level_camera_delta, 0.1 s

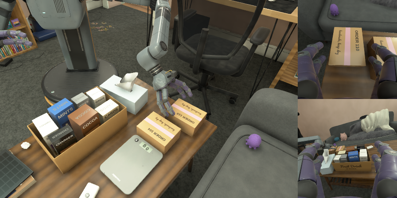R -552 411 683, 86 7 -51, -51 22 -83, 151, tips 22 -87 176, 22 87 176, -22 87 176, -22 -87 176. L 155 660 652, 58 68 -45, -62 1 -78, 138, tips 22 78 176, 22 -79 176, -22 -78 176, -22 78 176. Camera 755, 1 70 72, 100 -2 0

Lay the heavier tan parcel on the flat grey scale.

R500500500 L509529493500500500501t500500500i500500500m500500500r500500500
